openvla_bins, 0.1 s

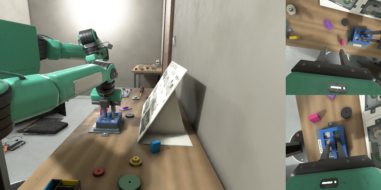R -140 82 740, -1 78 62, 100 4 -4, 25. L -215 -83 895, 25 95 19, -5 21 -98, 43. Base. Camera 1124, 2 -97 -25

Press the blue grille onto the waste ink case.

128 128 128 128 128 128 58 128 128 128 128 128 128 101 128 128 128
